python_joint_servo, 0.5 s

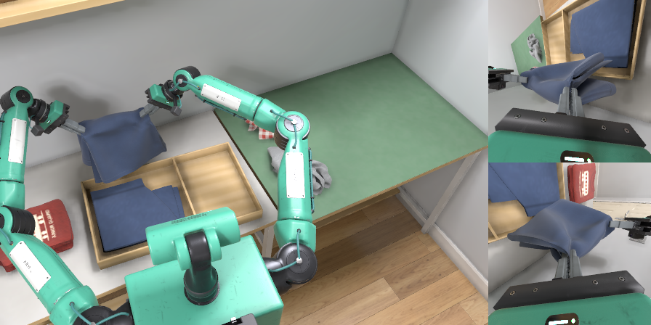R joints 107 25 -96 68 -49 57 34, 752 -19 1116, 19 71 -68, -12 71 70, 3. L joints 93 27 -62 48 114 -101 -165, 751 194 1113, -9 -67 -74, 23 71 -67, 4. Torso joints 543. Base. Camera -374 92 2166, 59 -25 -76, -36 -93 3
right.servo_j([1.872, 0.438, -1.677, 1.188, -0.857, 1.003, 0.595])
right.gripper.move(0.003)
left.servo_j([1.619, 0.478, -1.077, 0.843, 1.984, -1.756, -2.879])
left.gripper.move(0.004)
torso.move(0.543)
base.move(0.000, 0.000, 0.000)

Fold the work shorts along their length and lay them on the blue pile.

right.servo_j([1.880, 0.455, -1.691, 1.234, -0.891, 0.954, 0.607])
right.gripper.move(0.001)
left.servo_j([1.602, 0.511, -1.070, 0.919, 1.967, -1.707, -2.877])
left.gripper.move(0.002)
